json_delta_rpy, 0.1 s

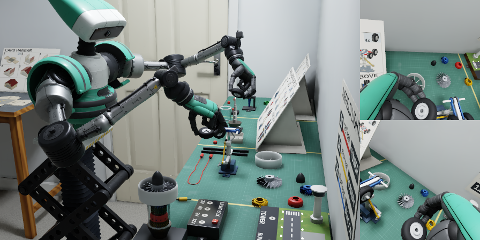R 524 -175 205, -1 27 -96, 96 26 7, 41, tips 15 17 124, 24 74 126, 6 73 125, -10 43 56, -22 42 51. L 575 147 254, -24 -73 -64, -91 -7 41, 41, tips 14 -18 125, 23 -73 125, 6 -74 125, -10 -43 56, -22 -42 51. Base. Camera 782 -1389 617, -26 92 -29, 96 26 -2

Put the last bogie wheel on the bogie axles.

{"right": {"position": {"x": 2.8, "y": 3.5, "z": -4.4}, "rotation": {"roll": 1.1, "pitch": -0.2, "yaw": 0.0}, "grip": 0.27}, "left": {"position": {"x": 4.9, "y": -4.1, "z": -6.1}, "rotation": {"roll": -2.6, "pitch": 1.9, "yaw": 1.9}, "grip": 0.28}}
